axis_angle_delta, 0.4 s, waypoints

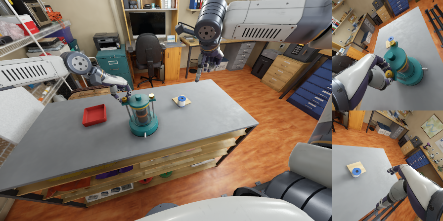R 536 -300 332, 0 0 -100, 65 -76 0, 96, tips 15 -12 123, 24 105 124, 6 106 125, -10 40 66, -21 39 60. L 588 69 226, -1 0 -100, -45 89 0, 17, tips 13 -31 124, 24 -64 125, 6 -62 125, -10 -40 60, -21 -40 54. Base. Camera 129 -20 569, 68 -18 -71, -26 -97 0

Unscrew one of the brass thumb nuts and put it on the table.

right position: -0.1 -0.1 0.0; thumb: 0.0 0.0 0.0; index: -0.1 0.0 0.0; middle: 0.0 0.0 0.0; ring: 0.0 0.0 0.1; little: 0.0 0.0 0.0
left position: -0.1 -0.2 0.2; rotation: 0.00 0.00 1.00 37.0; gripper: 0.3; thumb: 0.5 -2.5 -0.9; index: -0.2 1.3 -0.5; middle: -0.1 1.2 -0.6; ring: 0.0 -0.1 -0.3; little: 0.0 0.0 -0.1
